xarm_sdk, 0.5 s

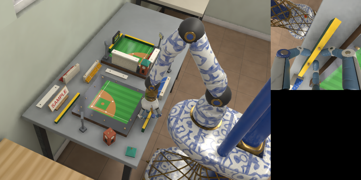R 329 56 847, -8 0 -100, 99 6 -8, 31, tips 0 -24 133, 20 12 133, -20 12 133. Base. Camera 157 851 1934, 22 -63 -74, -89 -44 12
arm.set_servo_cartesian([329.3, 55.8, 846.9, -175.2, -0.1, 93.2])
arm.set_gripper_position(187)
arm.move_thumb(0.0, -23.8, 132.6)
arm.move_index(20.4, 11.8, 132.5)
arm.move_middle(-20.4, 11.8, 132.5)
base.move(0.0, 0.0, 0.0)

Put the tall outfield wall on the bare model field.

arm.set_servo_cartesian([328.9, 55.8, 835.0, -175.3, -0.1, 93.2])
arm.set_gripper_position(188)
arm.move_thumb(0.0, -24.2, 132.4)
arm.move_index(20.2, 11.8, 132.2)
arm.move_middle(-20.6, 11.9, 132.6)
